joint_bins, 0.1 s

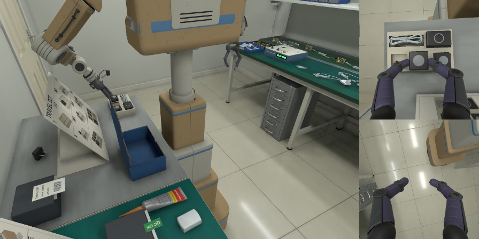R joints 28 24 39 46 -41 -104 -78, 295 -523 959, -33 12 -94, 25 97 4, 46, tips 0 -31 146, 0 31 146. L joints 7 48 -29 85 -66 -10 90, 256 295 926, 1 -50 -87, -100 0 -1, 37, tips 0 26 146, 0 -27 146. Torso joints 749. Base. Camera -838 402 1480, 75 -35 -56, -43 -90 -1

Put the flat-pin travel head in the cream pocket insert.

128 128 128 128 128 128 128 92 128 128 128 128 128 128 128 127 127 126 129 128 127 45 128 128 128 128 128 128 128 128 128 128
